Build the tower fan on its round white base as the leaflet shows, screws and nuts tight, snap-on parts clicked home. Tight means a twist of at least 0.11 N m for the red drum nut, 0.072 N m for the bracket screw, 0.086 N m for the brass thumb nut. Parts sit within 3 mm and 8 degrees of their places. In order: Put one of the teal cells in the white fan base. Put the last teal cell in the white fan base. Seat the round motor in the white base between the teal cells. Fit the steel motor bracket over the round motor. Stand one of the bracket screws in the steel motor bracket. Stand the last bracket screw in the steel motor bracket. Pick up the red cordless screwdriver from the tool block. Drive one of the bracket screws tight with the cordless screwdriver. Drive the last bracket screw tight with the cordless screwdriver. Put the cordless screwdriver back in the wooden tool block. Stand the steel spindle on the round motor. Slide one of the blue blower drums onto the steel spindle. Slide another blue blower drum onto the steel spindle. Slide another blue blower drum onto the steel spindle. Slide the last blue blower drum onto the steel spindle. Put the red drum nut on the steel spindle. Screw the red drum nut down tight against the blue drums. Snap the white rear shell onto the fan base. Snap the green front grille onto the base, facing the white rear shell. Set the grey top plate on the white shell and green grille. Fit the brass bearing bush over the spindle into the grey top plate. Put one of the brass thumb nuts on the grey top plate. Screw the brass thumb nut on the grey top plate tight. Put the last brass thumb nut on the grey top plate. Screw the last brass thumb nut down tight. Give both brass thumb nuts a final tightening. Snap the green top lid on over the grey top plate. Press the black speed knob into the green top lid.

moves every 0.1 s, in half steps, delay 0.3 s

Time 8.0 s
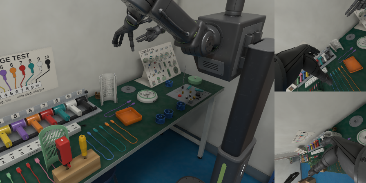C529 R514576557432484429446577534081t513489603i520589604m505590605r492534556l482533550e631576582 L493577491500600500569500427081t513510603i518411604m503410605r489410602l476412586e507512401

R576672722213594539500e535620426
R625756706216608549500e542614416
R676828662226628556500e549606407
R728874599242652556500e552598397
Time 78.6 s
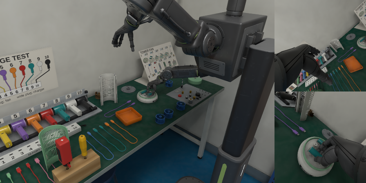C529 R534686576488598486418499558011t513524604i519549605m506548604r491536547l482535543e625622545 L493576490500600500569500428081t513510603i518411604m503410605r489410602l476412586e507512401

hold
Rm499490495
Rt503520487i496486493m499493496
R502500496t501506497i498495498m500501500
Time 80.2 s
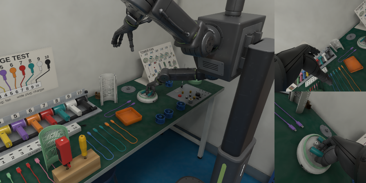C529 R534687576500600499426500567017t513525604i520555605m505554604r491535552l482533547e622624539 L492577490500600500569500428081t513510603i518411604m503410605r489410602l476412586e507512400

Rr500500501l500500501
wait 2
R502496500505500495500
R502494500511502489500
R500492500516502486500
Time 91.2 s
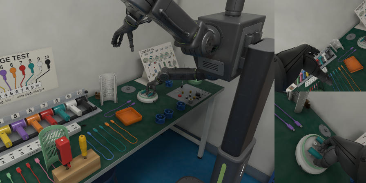C529 R534686577500600499426501568029t512518604i518560605m505559605r491535550l481533546e622624538 L492577490500600500569500428081t513510603i518411604m503410605r489410602l476412586e507512400

hold
hold
R502486498l500500501
R502468498
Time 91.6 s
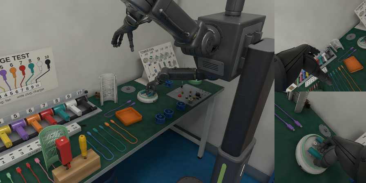C529 R534686577500600499426501568029t512518604i520560605m505559605r491534555l482532549e622624538 L492577490500600500569500428081t513510603i518411604m503410605r489410602l476412586e507512400

R502446500
R504432500
R504440500
hold
hold
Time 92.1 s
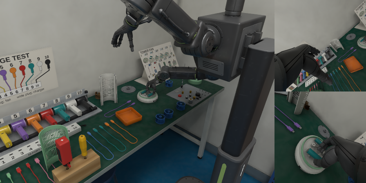C529 R534682577500600499426501568029t512518604i520560605m505559605r491534555l482532550e623624539 L492577490500600500569500428081t513510603i518411604m503410605r489410602l476412586e507512400

hold
hold
hold
Rt500500501i500501501
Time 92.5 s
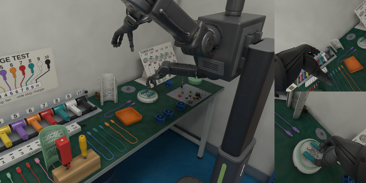C529 R535675577500600499426501568029t512518604i520560605m505559605r491534555l482532550e624624540 L492577490500600500569500428081t513510603i518411604m503410605r489410602l476412586e507512400

Rt500495502i499507502m500494497
Rt500485502i497517502m499485485
Rt501477500i496524499m500478470
Rt501477498i495521497m501484464
Ri496512497
Rt500493498m500498490
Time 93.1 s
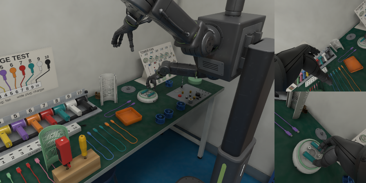C529 R535675577500600499426501568035t512512606i518568607m504552600r491534555l482532550e624624540 L492577490500600500569500428081t513510603i518411604m503410605r489410602l476412586e507512400

Rm500500496
hold
R519498496502498500500t500508501i500496501m500501498
R557498491502496500500t500514501i500490501
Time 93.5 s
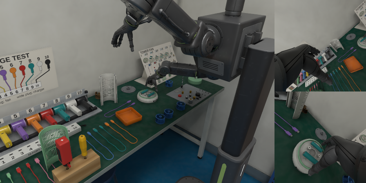C529 R535675577500600499426501568059t513491604i513588604m505536565r491534555l482532550e624624540 L492577490500600500569500428081t513510603i518411604m503410605r489410602l476412586e507512400

R598496485500494500500t500514501i500489501
R627496481500492500500t500511500i500488500
R639496480500490500500t500508500i500491501
R641496478500490500500t500502500i500499500
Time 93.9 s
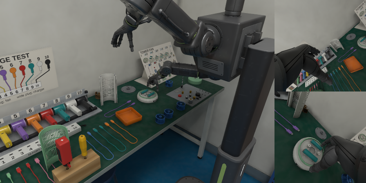C529 R539675576500600500426500567046t513500605i513581605m505537562r491534555l482532550e627625540 L492577490500600500569500428081t513510603i518411604m503410605r489410602l476412586e507512400

R641496478500492500500t500501500i500499500
R640496478498492500500t501517498i501483498m500500498r500500499l501501499e639454502
R640496478498492500500t500499500i499500500m501500500r501500500l501500501
R641496478498490500500t499496500i499502500m500500501
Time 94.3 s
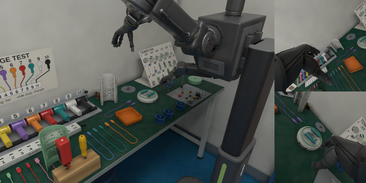C529 R561674573500600501422499563034t513508605i513573606m505537562r491534555l482532550e649624539 L493577490500600500569500428081t513510603i518411604m503410605r489410602l476412586e507512400

R642498476500490498500m500500501r500500501l500500501
R640498476500490498500
R625506479500492500500t500499500i500501500
R595528483
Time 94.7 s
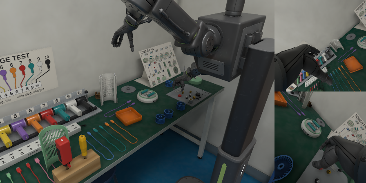C529 R580674570499600500420499560029t513511605i513569606m506537562r492534555l482532550e671616538 L492577491500600500569500428081t513510603i518411604m503410605r489410602l476412586e507512400

R562542489498496500500
R531536494
hold
hold
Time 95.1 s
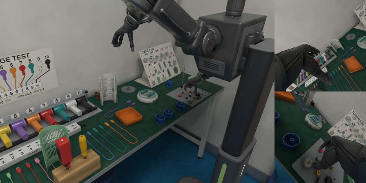C529 R602676567499600500417499556033t512508605i512571606m505537562r492534556l482533550e688604537 L493577490500600500569500428081t513510603i518411604m503410605r489410602l476412586e507512401

hold
hold
hold
hold
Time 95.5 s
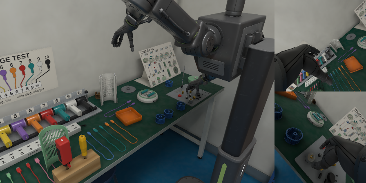C529 R604679566500600500417500555033t512508605i512571606m505537562r492534556l482533550e689603536 L492577491500600500569500428081t513510603i518411604m503410605r489410602l476412586e507512401

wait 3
R498516498502500500500
R498534498
R496544498
R498546498
R500540498
R500534498
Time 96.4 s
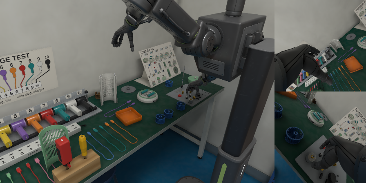C529 R604682566500600500417500556033t512508605i512571606m505537562r492534556l482533550e688605535 L493577491500600500569500428081t513510603i518411604m503410605r489410602l476412586e507512401

R502522498
hold
hold
hold
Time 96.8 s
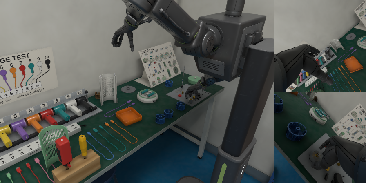C529 R604689566500600500417500555033t512508605i512571606m505537562r492534556l482533550e685608533 L492577491500600500569500428081t513510603i518411604m503410605r489410602l476412586e507512401

hold
Rt500505500i500496500
hold
Ri500496500
Rt500504500i500495500
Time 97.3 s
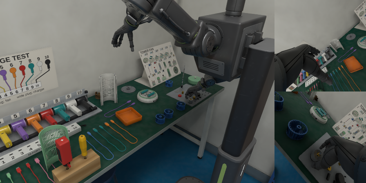C529 R604690566500600500417500555033t512508605i512571606m505537562r492534556l482533550e685609533 L492577491500600500569500428081t513510603i518411604m503410605r489410602l476412586e507512401

Rt500504500i500495500
Rt500504500i500494500
Rt500504500i500494500
Rt500505500i500494500
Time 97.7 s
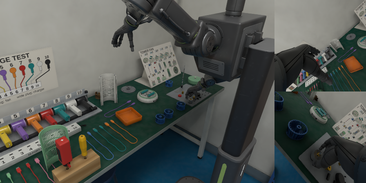C529 R604690566500600500417500555024t513514605i512565606m505537562r492534556l482533550e685609533 L492577491500600500569500428081t513510603i518411604m503410605r489410602l476412586e507512401

Rt500505500i500493500
Rt500507499i501491498
Rt502524492i504475490m500500498r500500498l500500498
Rt504539482i507463480m500500497l501500498
Rt505543477i508461476r500500497l501500498
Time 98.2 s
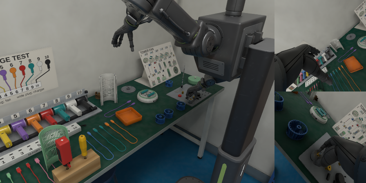C529 R604690566500600500417500555017t513518605i512559606m505537562r492534556l482533550e685609533 L492577491500600500569500428081t513510603i518411604m503410605r489410602l476412586e507512401

Rt506544477i509460476m500500497l501500498
Ri508459475r500500498
Rt506540479i509457474m500500497r500500498l500500498
Rr500500498l500500498
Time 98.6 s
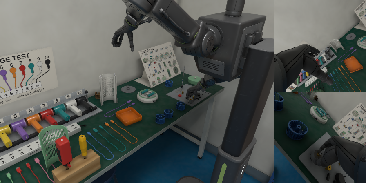C529 R604690566500600500417500555015t513519605i513556605m505537560r492534554l482533549e685609533 L492577491500600500569500428081t513510603i518411604m503410605r489410602l476412586e507512401

hold
R500496498m500500498r500500498l500501498
R500478498
R498458500
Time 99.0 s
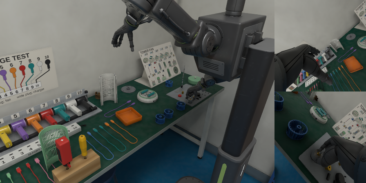C529 R604690566500600500417500555013t513522604i512559605m505537557r492533551l482533546e685609533 L492577491500600500569500428081t513510603i518411604m503410605r489410602l476412586e507512401

R486434502500494500500t505539479m500501498r500501498l500501499
R465420506500488500500
R430422514500478500500
R397430520502468500500
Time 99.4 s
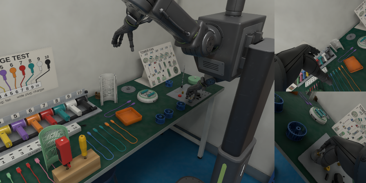C529 R603687566500600500417500556013t513522604i512559605m505537555r492533549l482534544e686608533 L492577491500600500569500428081t513510603i518411604m503410605r489410602l476412586e507512401

R374442525502460500500r500501499l500501499
R364452528500456502500
R358464530500456502500
R355476531500456502500
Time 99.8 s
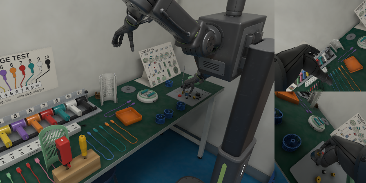C529 R594676568500600501412500547014t513522604i512559605m505538553r492534548l482535543e683605542 L493577490500600500569500428081t513510603i518411604m503410605r489410602l476412586e507512401

R353488531500456502500
R351498531502456504500
R351508531502456504500
R352518529502456504500
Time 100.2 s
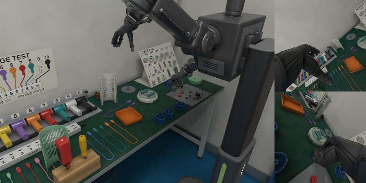C529 R572670573500600501403500525014t513522604i512559605m505538553r492535547l482536543e666608555 L492577491500600500569500428081t513510603i518411604m503410605r489410602l476412586e507512401

R358526528502458502500
R368532527502460502500
R401542519502470502500
R439550509
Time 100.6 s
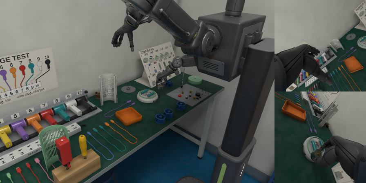C529 R548671578499600501400499500014t513522604i512559605m505538553r492535547l482536543e641610562 L492577491500600500569500428081t513510603i518411604m503410605r489410602l476412586e507512400

R471540503502492502500
R492524499
hold
hold
